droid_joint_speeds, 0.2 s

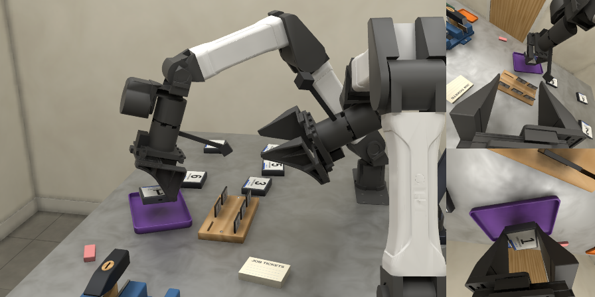R joints 25 36 72 55 91 -1, 478 -109 52, 28 12 -95, -44 90 -2, 54. L joints 83 20 95 57 152 -84, 275 -47 188, 88 4 -47, 17 -96 23, 75. Camera 189 864 512, 17 -92 -34, -99 -17 -3

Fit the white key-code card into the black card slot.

[-0.06, 0.26, 0.00, -0.05, -0.07, 0.05, 0.41, 0.00, 0.00, 0.00, 0.00, 0.00, 0.00, 0.00]
